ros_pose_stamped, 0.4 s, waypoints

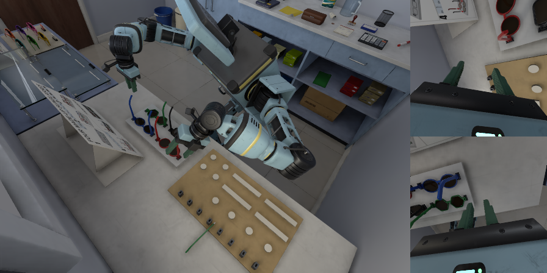R 570 -146 148, 2 0 -100, 28 -96 1, 24. L 551 291 165, 55 -16 -82, -77 28 -57, 64. Base. Camera 702 662 793, -35 -49 -80, -85 52 6
right_pose: {position: {x: 0.5705, y: -0.1461, z: 0.1480}, orientation: {x: 0.990, y: 0.144, z: 0.009, w: 0.002}}
right_gripper: {position: 0.0238}
left_pose: {position: {x: 0.5506, y: 0.2908, z: 0.1650}, orientation: {x: -0.553, y: 0.778, z: -0.234, w: 0.184}}
left_gripper: {position: 0.0642}
base: {forward: 0.0000, left: 0.0000, turn_left: 0.000}

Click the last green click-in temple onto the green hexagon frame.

right_pose: {position: {x: 0.5707, y: -0.1459, z: 0.1476}, orientation: {x: 0.990, y: 0.144, z: 0.008, w: 0.002}}
left_pose: {position: {x: 0.5560, y: 0.3709, z: 0.1361}, orientation: {x: -0.791, y: 0.575, z: -0.195, w: 0.078}}
